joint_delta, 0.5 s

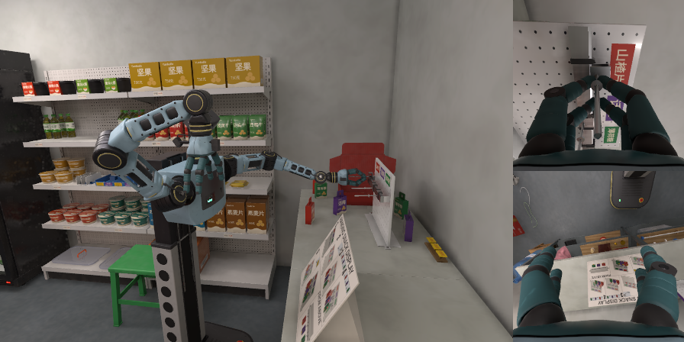R joints 19 137 11 98 -37 111 104, 303 -365 462, 0 0 -100, 0 100 0, 112, tips 19 -66 131, 19 66 131, -19 66 131, -19 -66 131. L joints 86 68 -105 67 -58 -22 -24, 706 559 250, 98 19 3, -3 1 100, 0, tips 19 6 131, 19 -11 131, -19 -6 130, -19 6 130. Torso joints 704. Base. Camera 740 -1082 701, -35 90 -25, 93 35 -4

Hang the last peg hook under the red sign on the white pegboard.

R501500500500500500500500i500500500m500500500 L466485502479462475545499t500495498i500509496m500506497r500494497 B500500500
